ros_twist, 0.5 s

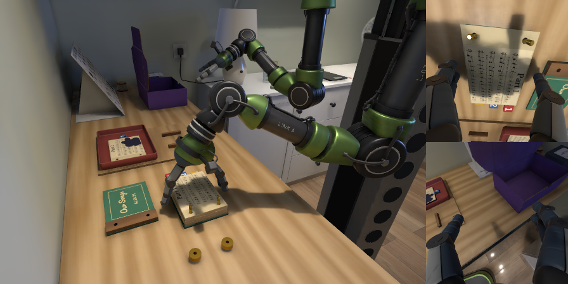R 417 -427 169, 78 -21 -59, -25 -97 1, 120, tips 0 -69 146, 12 68 147, -12 68 147. L 502 163 34, 0 -1 -100, 96 26 0, 126, tips 0 75 145, 12 -74 147, -12 -74 147. Base. Camera 543 636 423, -15 -87 -47, -99 16 2

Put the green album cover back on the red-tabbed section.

right_twist: {linear: {x: 0.000, y: 0.000, z: 0.000}, angular: {x: 0.00, y: 0.00, z: 0.00}}
right_gripper: {position: 0.120}
right_thumb: {thumb_x: 0.000, thumb_y: 0.000, thumb_z: 0.000}
right_index: {index_x: 0.000, index_y: 0.000, index_z: 0.000}
right_middle: {middle_x: 0.000, middle_y: 0.000, middle_z: 0.000}
left_twist: {linear: {x: 0.112, y: 0.038, z: 0.075}, angular: {x: 0.00, y: 0.00, z: 0.00}}
left_gripper: {position: 0.126}
left_thumb: {thumb_x: 0.000, thumb_y: 0.000, thumb_z: 0.000}
left_index: {index_x: 0.000, index_y: 0.000, index_z: 0.000}
left_middle: {middle_x: 0.000, middle_y: 0.000, middle_z: 0.000}
cmd_vel: {linear: {x: 0.000, y: 0.000}, angular: {z: 0.000}}
